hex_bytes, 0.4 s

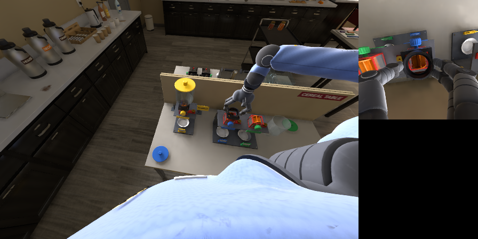R 362 630 490, -2 100 0, -93 -2 37, 67, tips 0 -47 176, 15 43 178, -15 42 178. Base. Head -15 56. Camera 931, 0 83 56, 100 0 0

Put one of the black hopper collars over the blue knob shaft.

7FB7FB835800800800A86800800800800800800800800800800800800800800
